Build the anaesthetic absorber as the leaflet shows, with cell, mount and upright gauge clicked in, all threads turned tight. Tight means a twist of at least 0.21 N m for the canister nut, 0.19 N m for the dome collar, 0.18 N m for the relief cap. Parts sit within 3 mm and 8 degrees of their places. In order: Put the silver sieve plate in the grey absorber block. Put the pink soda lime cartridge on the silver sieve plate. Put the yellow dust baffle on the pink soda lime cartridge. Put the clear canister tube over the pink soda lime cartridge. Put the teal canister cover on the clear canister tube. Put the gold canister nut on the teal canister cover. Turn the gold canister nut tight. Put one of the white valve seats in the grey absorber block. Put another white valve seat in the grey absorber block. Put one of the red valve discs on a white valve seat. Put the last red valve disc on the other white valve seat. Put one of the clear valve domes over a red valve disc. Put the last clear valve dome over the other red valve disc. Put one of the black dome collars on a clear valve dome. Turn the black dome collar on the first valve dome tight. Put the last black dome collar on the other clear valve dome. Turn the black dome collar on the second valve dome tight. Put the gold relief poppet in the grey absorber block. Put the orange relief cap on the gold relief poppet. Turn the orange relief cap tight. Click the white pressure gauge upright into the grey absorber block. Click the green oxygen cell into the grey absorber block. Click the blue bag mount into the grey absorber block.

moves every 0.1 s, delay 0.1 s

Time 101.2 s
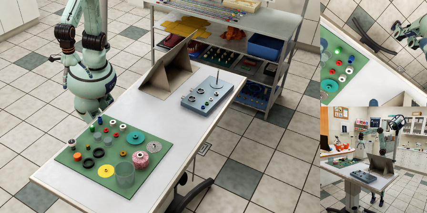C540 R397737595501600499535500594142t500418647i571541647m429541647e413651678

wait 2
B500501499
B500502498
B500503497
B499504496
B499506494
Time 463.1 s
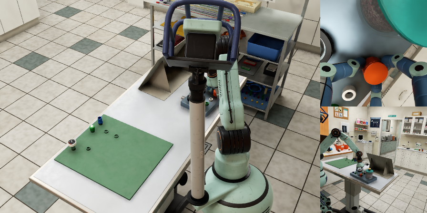C540 R584786629524595518590485460030t500478646i522509646m482516646e571669551

hold
Rt500510496i484495493m512489493
R500497499501499499500t500503499i494499498m504495498
R500497499501497499500t500499500i501500500m499500500
R500498500500496500500t500497500i502502500m497501500
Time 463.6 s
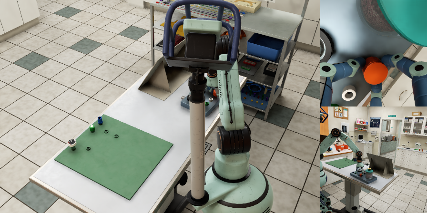C540 R584786629524595519591485461031t500478646i523509647m482516646e571669551

R500499499500495500500t500497500i502502500m497501500
hold
hold
hold
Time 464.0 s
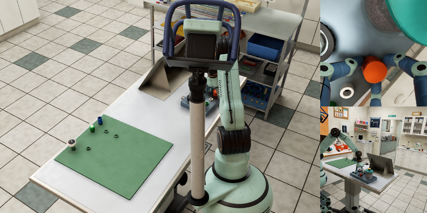C540 R584786629523595521593485467038t500474646i525511647m479517647e571668550

R500488500
R499476500
R496471497t500499500i500501500
R490474493499500500500t500498500i500502500m498498500
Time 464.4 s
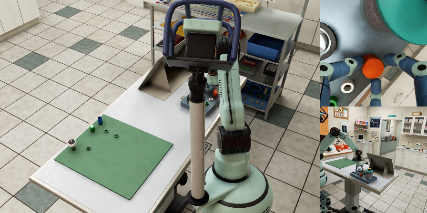C540 R583780629523595521593485466038t500474646i525511647m478517647e572666547

R478479486497499502500
R465485478496498503500i500502500m498498500
R455491471495496504500
R450496468495495504500m499499500
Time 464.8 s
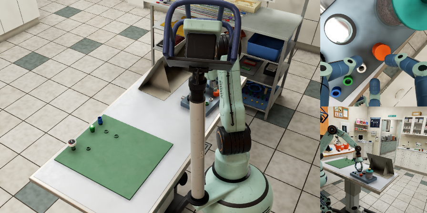C540 R574771623521596519594486468040t500472646i525513647m476515647e569662540

R449500467495495503500
R448501467495495502500
R447501469496495503500i499500500
R445501470496496503500
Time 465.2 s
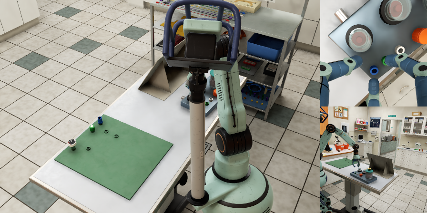C540 R552770609516598514596488476041t500472646i525514647m476514647e564659532

R444501474497496503500
R443501478497495503500
R441501482496495503500
R439501485496495503500
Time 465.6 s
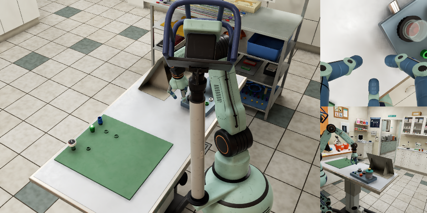C540 R528770597512599511598490484040t500472646i524514647m476514647e558659529

R439501489497495503500
R438501493498495502500
R438501497498496502500
R438501501498496503500
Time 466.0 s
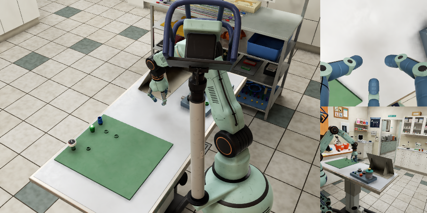C540 R501770591508599507599492491040t500472646i524514647m476514647e547664532

R438501504498495503500
R437501506498495502500
R438501507498495502500
R439502507498495503500
